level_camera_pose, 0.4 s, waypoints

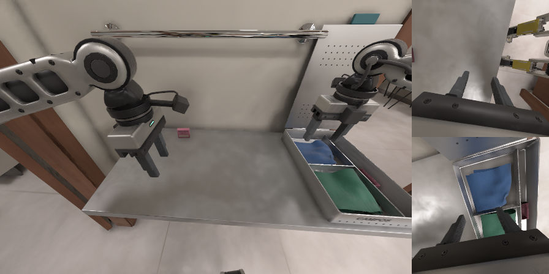R 346 258 319, 0 100 3, 100 0 -8, 70. L -111 249 215, 12 99 -1, -12 0 -99, 51. Base. Head -6 39. Camera 371, 0 63 78, 100 0 0
R586565330500600503600500492070 L472562304512599499488500401051 B500500500 E500500

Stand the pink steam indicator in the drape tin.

R561562335500600500600500492070
